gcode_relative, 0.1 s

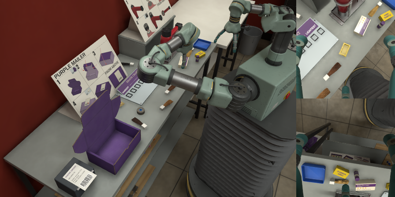R 420 -314 948, 0 0 -100, 0 100 0, 142, tips 0 -82 147, 71 41 147, -71 41 147. L 480 70 1023, 46 -31 -83, -7 -95 32, 142, tips 0 82 147, 71 -41 147, -71 -41 147. Base. Camera -301 997 1849, 53 -48 -70, -67 -75 0

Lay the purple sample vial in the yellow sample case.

T2 G91 G1 X0.2 Y-1.5 Z1.9 A0.2 B-0.3 C-0.1 S142.1
